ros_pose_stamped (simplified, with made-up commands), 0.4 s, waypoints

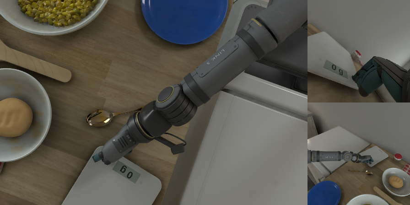R 440 573 27, 29 38 -88, 54 69 48, 0, tips 18 37 67, 15 40 105, 5 37 62. Camera 357 482 832, 3 -7 -100, -94 -35 -1
pose: {position: {x: 0.4398, y: 0.5734, z: 0.0271}, orientation: {x: 0.315, y: 0.916, z: 0.234, w: 0.079}}
gripper: {position: 0.0000}
thumb: {thumb_x: 0.0176, thumb_y: 0.0371, thumb_z: 0.0674}
index: {index_x: 0.0147, index_y: 0.0402, index_z: 0.1046}
middle: {middle_x: 0.0051, middle_y: 0.0368, middle_z: 0.0624}

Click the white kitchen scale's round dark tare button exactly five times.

pose: {position: {x: 0.4405, y: 0.5739, z: 0.0320}, orientation: {x: 0.316, y: 0.917, z: 0.233, w: 0.079}}
thumb: {thumb_x: 0.0184, thumb_y: 0.0373, thumb_z: 0.0674}
index: {index_x: 0.0147, index_y: 0.0404, index_z: 0.1044}
middle: {middle_x: 0.0052, middle_y: 0.0367, middle_z: 0.0624}
